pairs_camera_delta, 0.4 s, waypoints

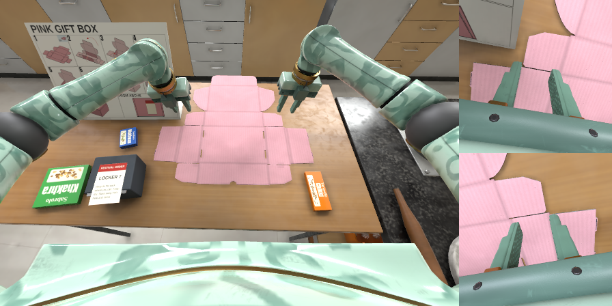R 192 -151 608, -11 50 86, 99 6 9, 36. L -161 -152 608, 11 28 95, 99 -4 -10, 36. Base. Head 0 60. Camera 1336, 0 -50 -87

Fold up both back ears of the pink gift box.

R: position x=+1 y=+17 z=+33 rotation rx=+0.2 ry=+0.1 rz=+0.2 | L: position x=-1 y=+18 z=+33 | base forward=+0 left=+0 turn_left=+0.0 | head pan=-0.1 tilt=+0.0
